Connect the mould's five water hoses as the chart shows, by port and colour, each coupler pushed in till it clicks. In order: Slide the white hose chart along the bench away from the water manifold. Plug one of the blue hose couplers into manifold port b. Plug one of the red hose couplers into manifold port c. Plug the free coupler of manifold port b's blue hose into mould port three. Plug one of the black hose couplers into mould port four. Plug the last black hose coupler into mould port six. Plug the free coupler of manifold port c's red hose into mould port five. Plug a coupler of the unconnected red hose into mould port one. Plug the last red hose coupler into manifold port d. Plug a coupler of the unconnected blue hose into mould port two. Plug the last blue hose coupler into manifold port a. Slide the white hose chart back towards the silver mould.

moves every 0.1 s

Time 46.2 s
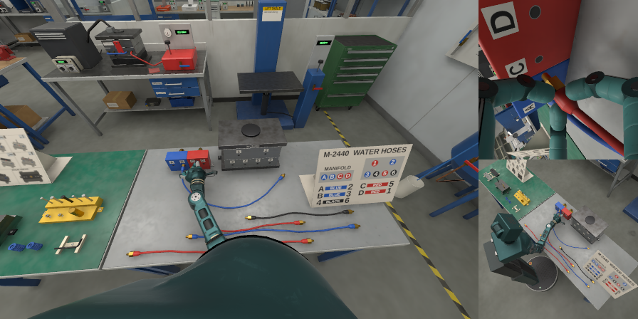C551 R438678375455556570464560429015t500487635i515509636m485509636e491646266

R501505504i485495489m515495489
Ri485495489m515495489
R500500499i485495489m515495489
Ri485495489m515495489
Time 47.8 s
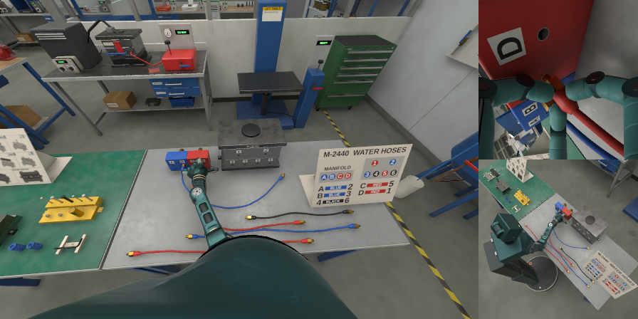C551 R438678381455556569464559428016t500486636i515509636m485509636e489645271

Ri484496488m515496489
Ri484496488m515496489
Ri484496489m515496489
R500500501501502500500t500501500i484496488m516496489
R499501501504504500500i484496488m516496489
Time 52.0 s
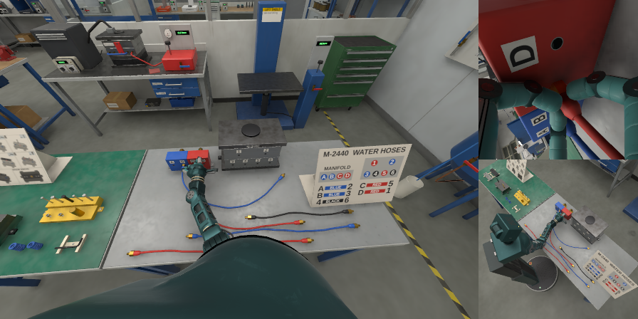C551 R439678385461547579458567439011t500494627i516509636m484509636e486643275

R502498498
R503499496t500496504
R503499495
R503498495
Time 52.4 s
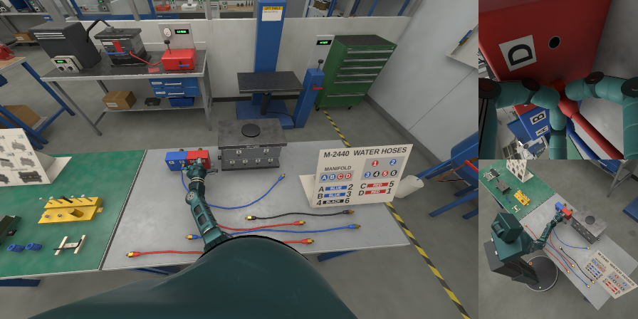C551 R439678383461548579458567439012t500492630i515509637m485509638e487644272

R502498496t500499501m513492489
hold
hold
hold
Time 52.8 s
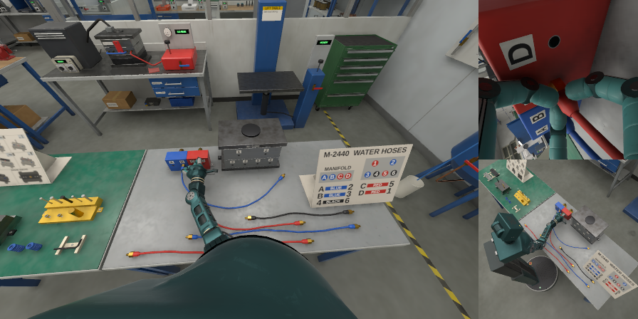C551 R439678383461548579458567438012t500491631i515509637m485509637e487644272

hold
R500499498
hold
hold
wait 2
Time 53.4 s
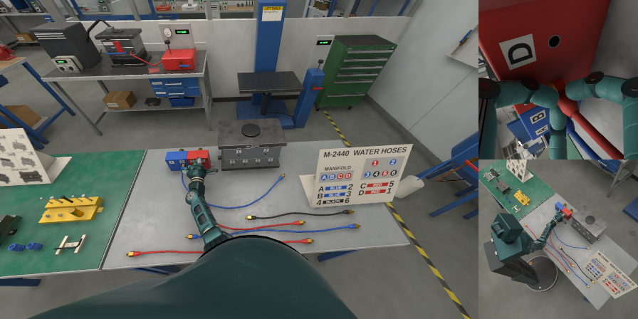C551 R439678383461548579458567438012t500491631i515509637m485509637e486644272

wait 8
R500499500
R500499502t500495502i493496494m508496493
Rt500488504i501501498m499500497
Rt500484505i506504499m494504499
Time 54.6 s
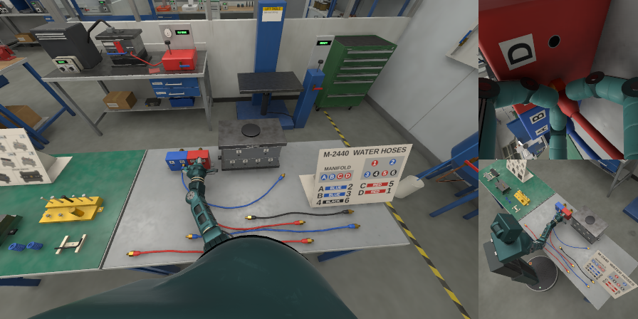C551 R439678384461548579458567438014t500490631i515509636m485509636e486643273

Rt500483506i507504500m493504500
R502498504t500484506i507504501m493504501
R503497504500500500500t500484507i503502501m497502501
R504495502t500485506m499500500
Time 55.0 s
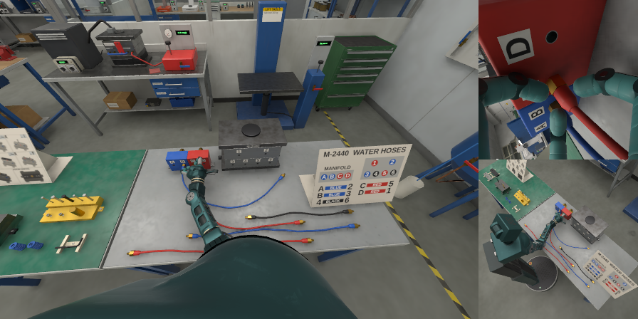C551 R439678383461547579458567439032t500479633i523513636m478513636e487644273

R508490498t500485506i499500500
R511486494
R508490495t500494503
Rt500506498
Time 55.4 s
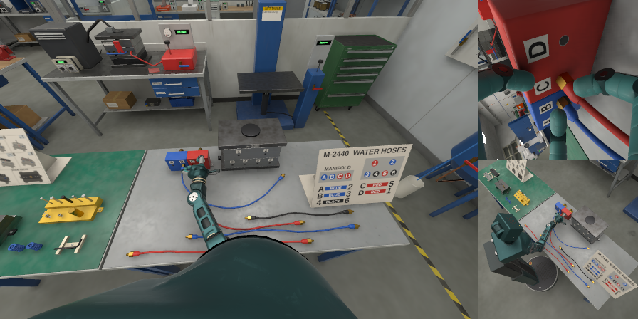C551 R442673380461547579458567439041t500465639i522513636m478513636e490646267

Rt500509497
R499501499
Rt500504499
hold
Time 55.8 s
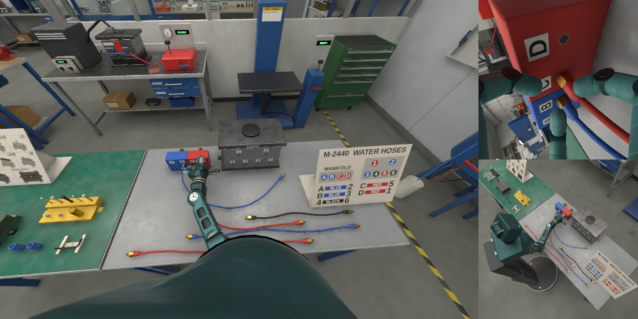C551 R442673380461548579458567439035t500474637i522513636m478513636e490646267

R502498499500499499500t500499500i499499500
R505493497500498498500t500502498i495497498m505497498
R511489496502495493500t500501500i499500500m501499500
R520487494505489487500t500504499i496498498m504498498
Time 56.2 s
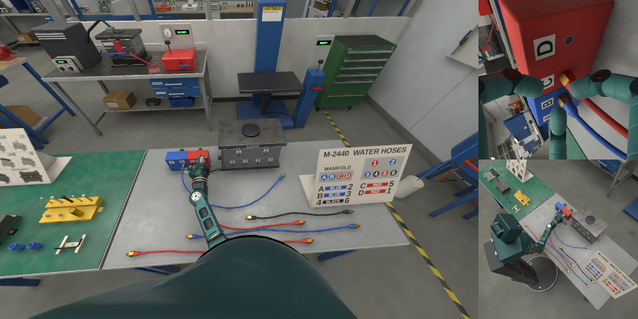C551 R444670379461549578464569438030t500475636i519511636m480511635e492647265

R528489493506485482500t500500501i502501501m499501501
R531491493507483480500
R532493492506483480500
R533497491504484479500
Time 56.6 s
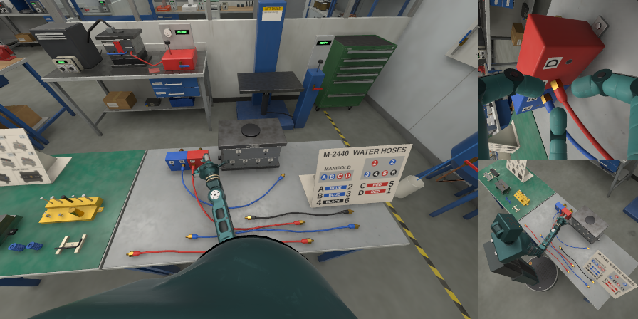C551 R457667376457554573500580441031t500476637i521512636m479512636e499649259

R534501491503485477500
R536504492502485477500
R539506493501486476500
R543507494499487475500
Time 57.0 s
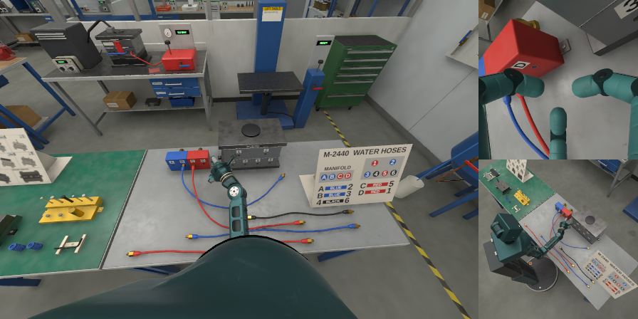C551 R474668372464566566541575448032t500476637i521512636m479512636e503649259

R546508495498488475500
R549507495497489475500
R552505495497490474500
R555503495497492474500
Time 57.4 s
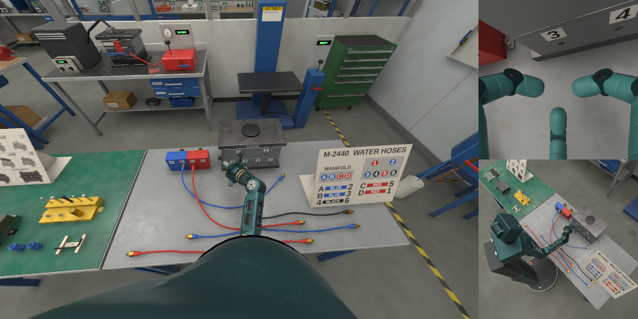C551 R496672369482579559574551455032t500476637i521512636m479512636e507648263

R557501496497494475500
R558501497496495475500
R558501497496496475500
R558502498495497475500
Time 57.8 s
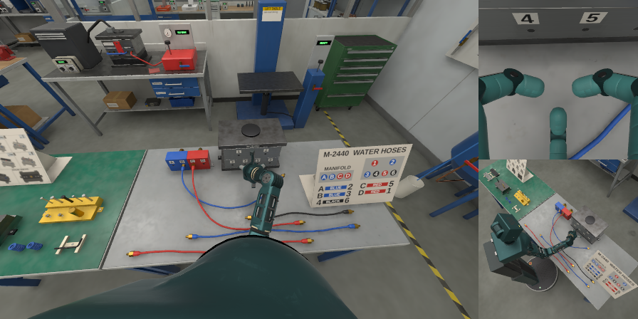C551 R522673367508583555590517460032t500476637i521512636m479512636e512646269

R557504499494498476500
R557506500493498476500
R552508500494498478500
R543511501494498482500
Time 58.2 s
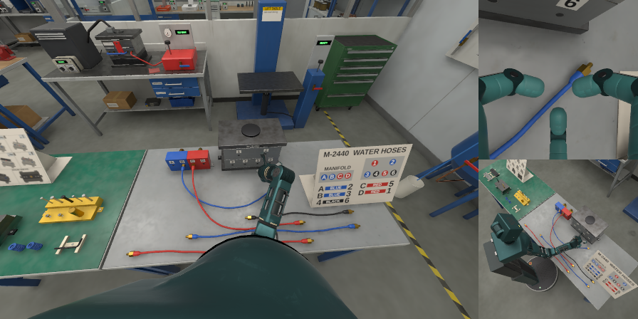C551 R547675366535581548592482464032t500476637i521512636m479512636e517644274

R530512501495499487500
R516510502498500493500
R506508501499500497500
hold
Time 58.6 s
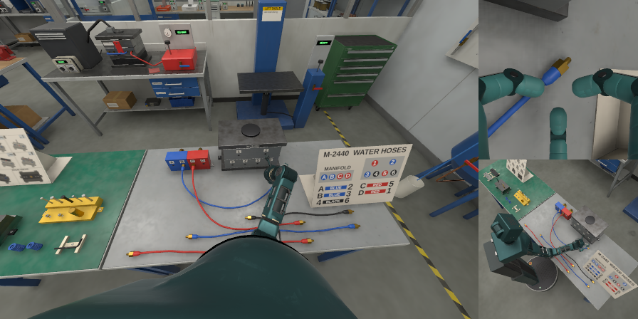C551 R556680367544578545589469466032t500476637i521512636m479512636e519643276

hold
hold
R500500500
R505505505
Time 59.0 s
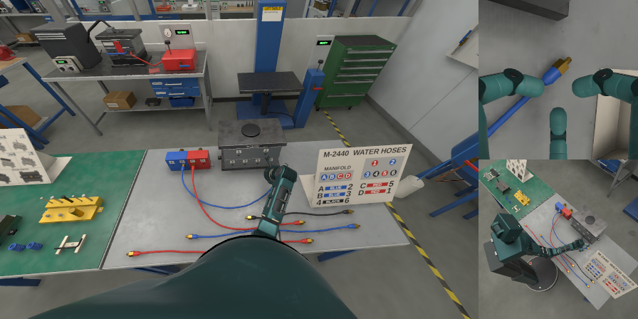C551 R556680367544578545589469466032t500476637i521512636m479512636e519643276

R513514513501500499500
R515519515
R511520511501500499500
R506515506
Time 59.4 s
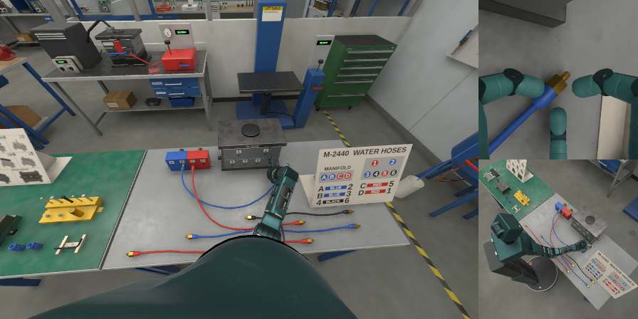C551 R562688372545577545588468466032t500476637i521512636m479512636e521640280

R502510502
R500506500t500505500i496498500m504498500
R500504499
R500503500t500505500i496497500m504498500
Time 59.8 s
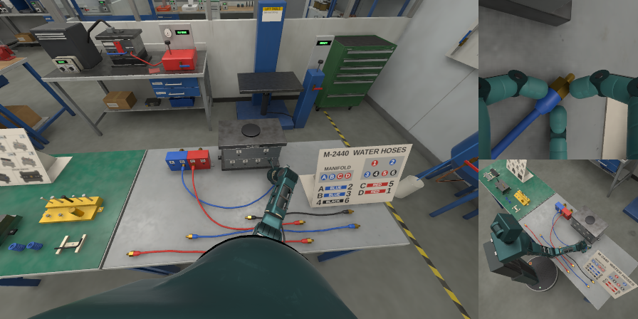C551 R562690373546576546588468466024t500480637i518510636m482510636e522640281

R500503500t500504500i496497500m504498500
R500504500i496497500m504498500
Rt500499500i496497500m501499500
Ri498499500m499501500
Rt500503498i496497497m504498498
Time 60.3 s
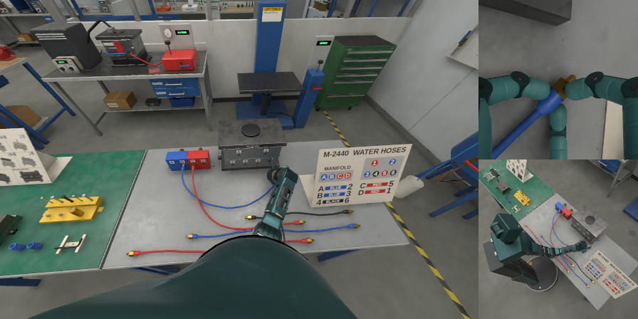C551 R562690373546576546588468466019t500481636i514508636m484509636e522640281

hold
hold
R499501500i496498498m504497498
R499496500t500503498m505497497
R499488500t500504497i496498498m506497496
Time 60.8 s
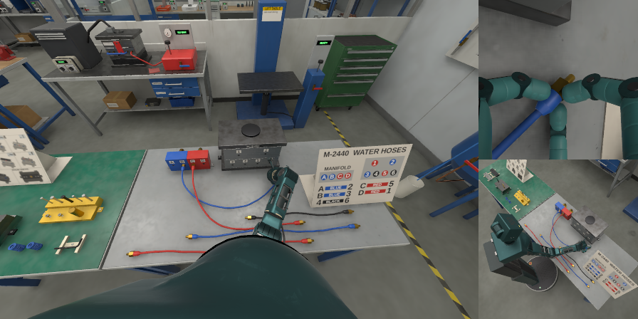C551 R562689372546576546588468466016t500482636i512507634m485509636e522640281

R500480500t500505497i496498499m508496495
R500481500t500506497
Rt500507496i497498499m509494494
Ri497498499m510494493
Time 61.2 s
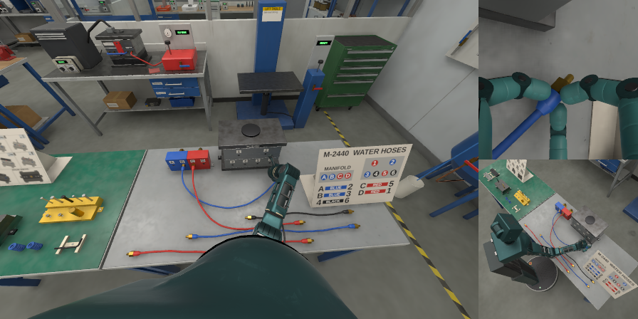C551 R562683373546576546588468466014t500483637i510506634m485509637e522640281

R500500500t500508495m510493492
Ri496498498m511493491
Rt500509494m512492491
Ri496498498m512492490
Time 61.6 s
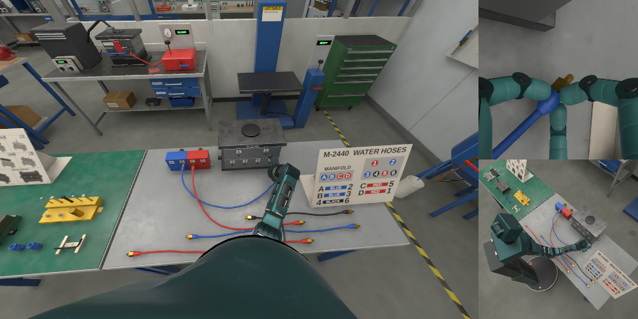C551 R562683372546576546588468466013t500483637i509505633m485509636e522640281

Rt500510493m513491490
Rm512491489
Ri497499500m512491489
Rm512491489
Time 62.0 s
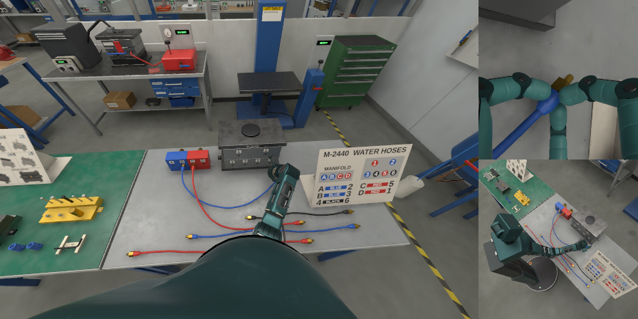C551 R562683372546576546588468466013t500483637i509505633m485508636e522640281

Rm512491489
Rt500510492i498499500m512490489
R499498500m512490489
R495492499500498501500i498499501m512490489
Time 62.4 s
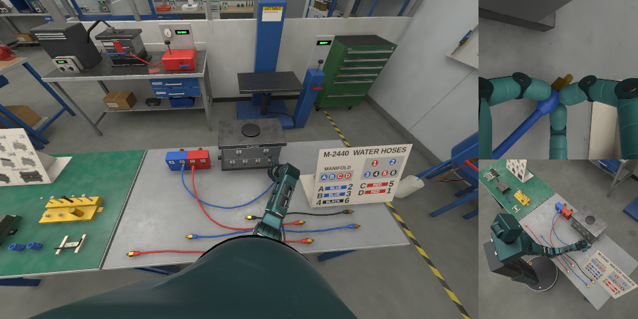C551 R562682372545576546588468466013t500483637i509505633m485508636e522640281

R488486498500494502500m512490489
R474482498500488505500m512490488
R460482497501483507500m512489488
R451488495500480507500m512489489
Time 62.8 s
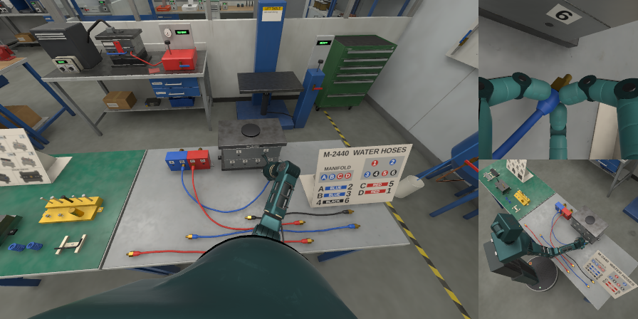C551 R548675371530579554595475484013t500483637i509505634m485508636e521641280

R447495494499478506500i499500501m512489488
R446498493499478504500m512489488
R445499494501479501500t500511492m512489488
R444499497503480499500m512489488
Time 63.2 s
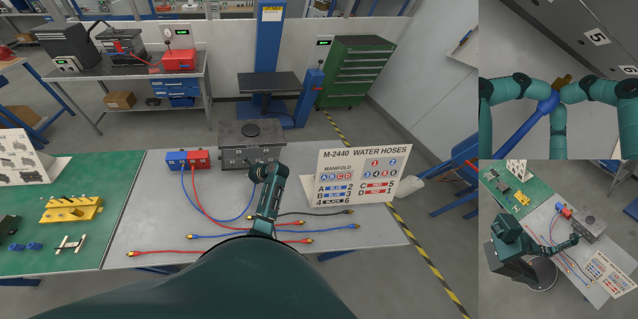C551 R524674369509579560596478515013t500483637i509505635m485508636e516643277

R444498501504481498500m512489488
R445501504506482496500m511489489
R448504507508484495500m511489488
R456508508508486495500m512489488
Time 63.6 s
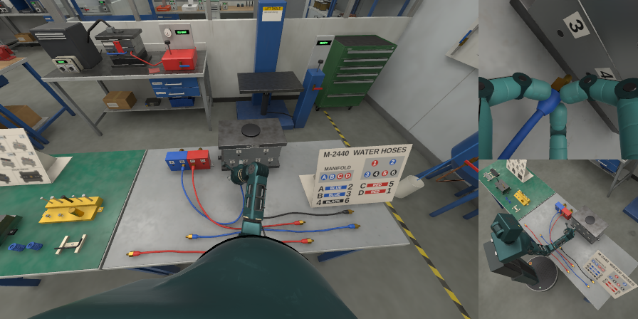C551 R500675372497573569588469536013t500483637i510506635m485508636e509644275

R466510507506489496500m511489488
R480508507503493497500m511489488
R490505506502497499500m511489488
R497502504t500509493i500500501m510489490
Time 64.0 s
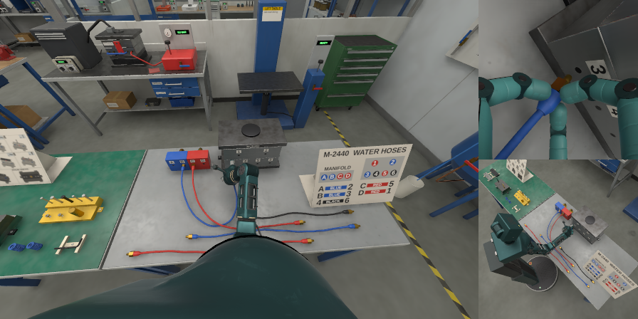C551 R492678375494569572583464542013t500483637i510506635m485508636e506644276

Rt500507494i501501501m508491492
Rt500508494m508491492
Rm509491492
Rm509491491
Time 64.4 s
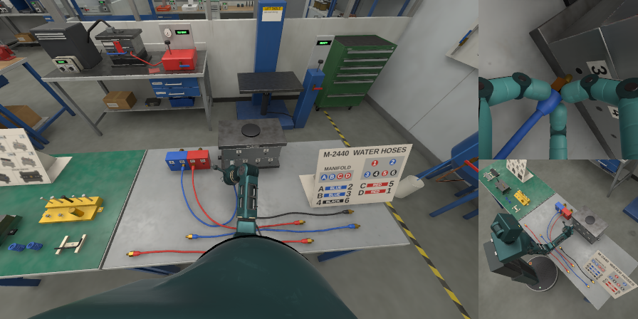C551 R492678375494569572583464542014t500483636i511506636m485508636e506644276

R500499501m509491491
R502498503i499500500m509491492
R503498505m509491492
R502499506m509491492
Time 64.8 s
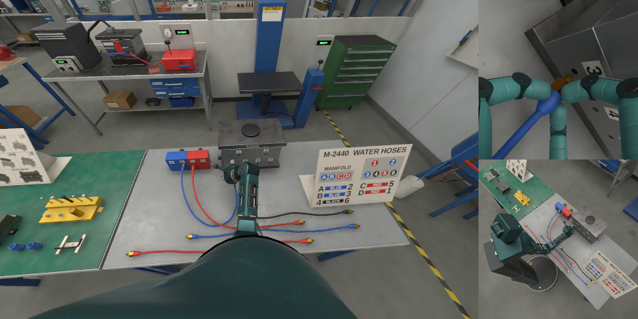C551 R493678376494569572583464542015t500483636i511506636m485508636e506644277

R500499506m509491491
R499499505m509491491
R499500504m509491491
R500500505m509491491
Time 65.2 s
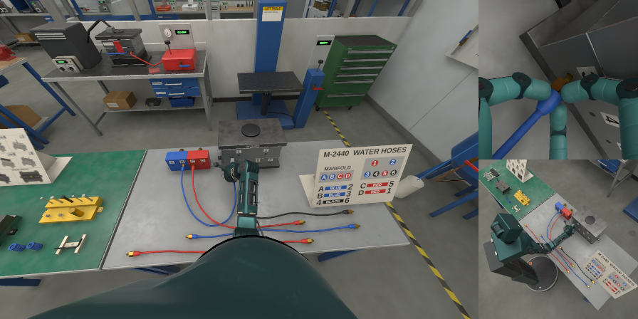C551 R493678379494569572583464542015t500483636i511506636m485509636e506643279

R500500505m509491491
Rm509491491
Rm509490491
Rt500510493i498499499m511490490
Ri497498498m512489489
R500499502501500500500t500512491i495497497m513488487
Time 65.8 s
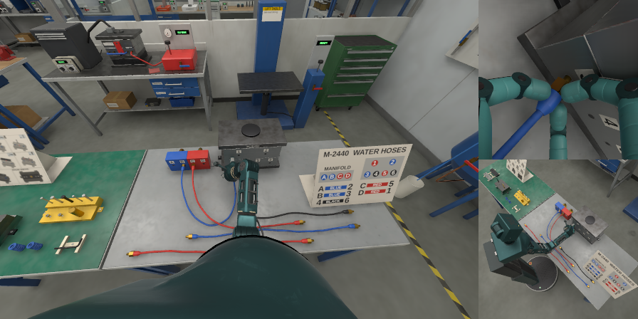C551 R493678379494569572583464542015t500483636i511506636m485509636e506642281

R500500502504500500500i494497497m514487487
R500501502508500500500m514487487
R500501503509500501500m513487487
R500500504509500501500m514487487
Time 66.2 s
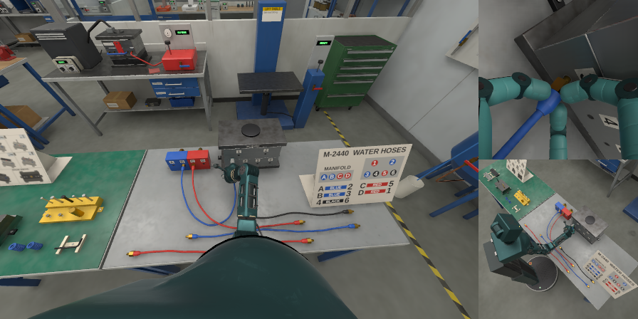C551 R493678380493563577583461539014t500483636i510506635m485509636e506644277

R500499508m514487487
R499499512i496498498m514487487
R499499514m514487487
R499499515i498499500m514487486
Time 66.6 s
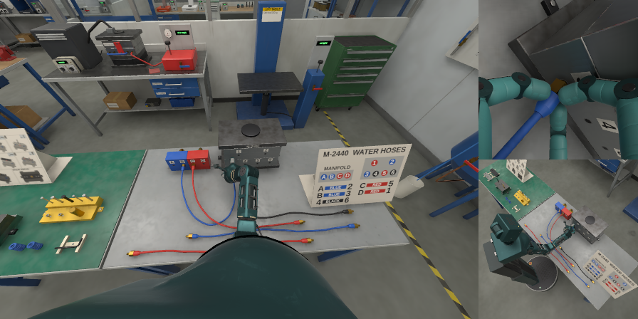C551 R493678382493560580584460538013t500482636i508505634m485509636e506644278

R499499518t500511493i492495493m515491490
R499499521
R499499522
R499500520i497498499
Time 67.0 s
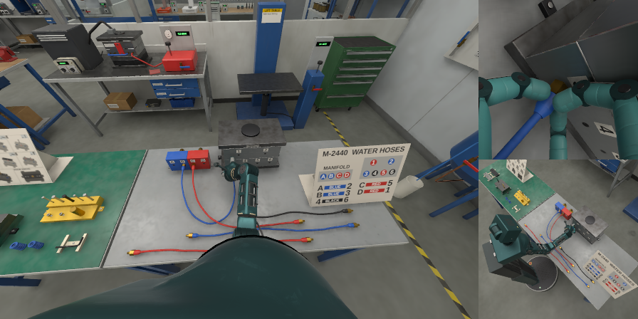C550 R492678385493560580584460538010t500482636i503502627m484509636e506643281

R499500520t500509495i501500503m512493492
Rt500507497i504502505m509495495
Rt500504499i507504507m505497498
hold
